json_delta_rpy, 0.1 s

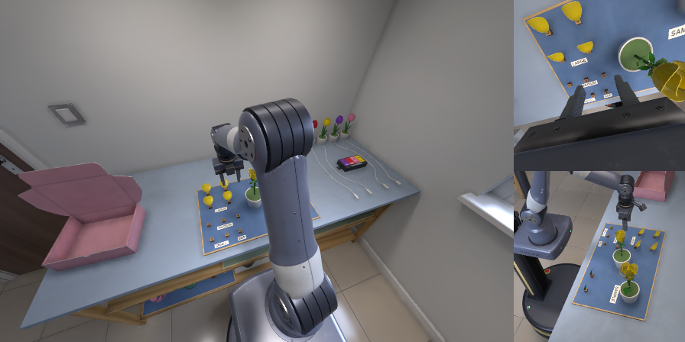R 513 74 211, -1 0 -100, -1 -100 0, 53. Base. Camera 19 128 751, 67 -23 -70, -32 -95 0

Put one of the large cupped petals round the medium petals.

{"arm": {"position": {"x": 13.0, "y": 5.1, "z": -22.7}, "rotation": {"roll": 0.0, "pitch": 4.6, "yaw": 0.0}}}
